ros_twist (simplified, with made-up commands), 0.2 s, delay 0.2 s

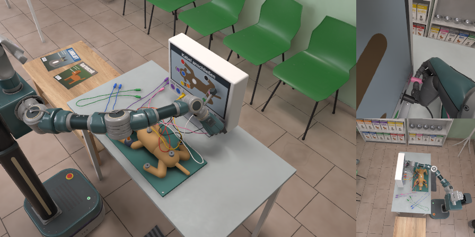R 663 -634 116, 52 13 -84, -5 -98 -18, 1, tips 15 36 105, 18 58 108, 7 45 63, -10 43 56, -22 41 51. Base. Camera -141 -1165 1209, 48 48 -74, 71 -70 0

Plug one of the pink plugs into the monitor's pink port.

twist: {linear: {x: 0.002, y: 0.000, z: -0.001}, angular: {x: 0.00, y: 0.00, z: 0.00}}
gripper: {position: 0.000}
thumb: {thumb_x: 0.000, thumb_y: 0.000, thumb_z: 0.000}
index: {index_x: 0.000, index_y: 0.000, index_z: 0.000}
middle: {middle_x: 0.000, middle_y: 0.000, middle_z: 0.000}
ring: {ring_x: 0.000, ring_y: 0.000, ring_z: 0.000}
little: {little_x: 0.000, little_y: 0.000, little_z: 0.000}
cmd_vel: {linear: {x: 0.000, y: 0.000}, angular: {z: 0.00}}
